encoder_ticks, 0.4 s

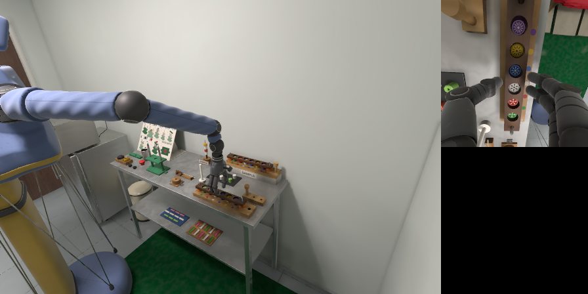R joints 90 53 -122 68 -62 11 -88, 799 -639 939, -3 -1 -100, -96 -29 3, 48, tips 0 -36 176, 15 35 178, -15 35 178. Torso joints 906. Base. Camera 197 -1514 1702, 53 73 -43, 79 -61 -8
3071,2647,657,2824,1347,2177,1043,48,0,-36,176,15,35,178,-15,35,178,906,0,0,2048

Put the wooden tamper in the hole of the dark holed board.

3095,2615,617,2831,1360,2061,981,32,0,-28,176,15,28,177,-15,28,177,911,0,0,2048
